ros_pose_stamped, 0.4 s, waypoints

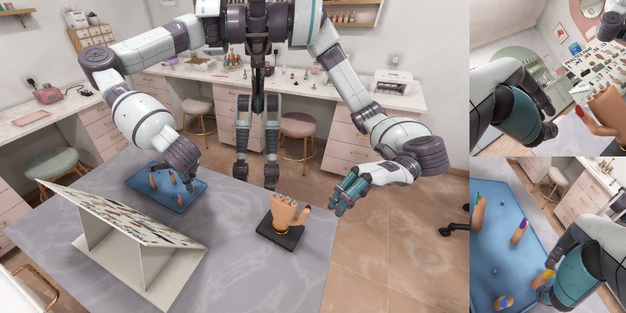R 567 -227 60, 0 0 -100, -97 -24 0, 18, tips 22 31 153, 23 85 155, 9 54 93. L 748 240 193, 36 -57 -74, -40 63 -67, 11, tips 22 -42 153, 30 -73 155, 6 -73 155. Base. Camera 1125 47 646, -77 -13 -62, -13 99 -6
right_pose: {position: {x: 0.5671, y: -0.2266, z: 0.0603}, orientation: {x: 0.787, y: -0.617, z: -0.001, w: 0.000}}
right_gripper: {position: 0.0181}
right_thumb: {thumb_x: 0.0215, thumb_y: 0.0310, thumb_z: 0.1529}
right_index: {index_x: 0.0230, index_y: 0.0847, index_z: 0.1548}
right_middle: {middle_x: 0.0087, middle_y: 0.0544, middle_z: 0.0931}
left_pose: {position: {x: 0.7483, y: 0.2404, z: 0.1935}, orientation: {x: -0.259, y: 0.897, z: -0.344, w: 0.099}}
left_gripper: {position: 0.0107}
left_thumb: {thumb_x: 0.0216, thumb_y: -0.0421, thumb_z: 0.1535}
left_index: {index_x: 0.0296, index_y: -0.0730, index_z: 0.1549}
left_middle: {middle_x: 0.0060, middle_y: -0.0733, middle_z: 0.1547}
base: {forward: 0.0000, left: 0.0000, turn_left: 0.000}

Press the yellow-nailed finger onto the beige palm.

right_pose: {position: {x: 0.5679, y: -0.2269, z: 0.0593}, orientation: {x: 0.787, y: -0.617, z: 0.001, w: -0.001}}
right_gripper: {position: 0.0157}
right_thumb: {thumb_x: 0.0215, thumb_y: 0.0330, thumb_z: 0.1529}
right_index: {index_x: 0.0230, index_y: 0.0817, index_z: 0.1548}
right_middle: {middle_x: 0.0086, middle_y: 0.0542, middle_z: 0.0938}
left_pose: {position: {x: 0.7480, y: 0.2404, z: 0.1938}, orientation: {x: -0.259, y: 0.897, z: -0.344, w: 0.099}}
left_thumb: {thumb_x: 0.0218, thumb_y: -0.0421, thumb_z: 0.1535}
left_index: {index_x: 0.0296, index_y: -0.0727, index_z: 0.1549}
left_middle: {middle_x: 0.0060, middle_y: -0.0736, middle_z: 0.1548}
base: {forward: -0.0001, left: 0.0001, turn_left: 0.000}
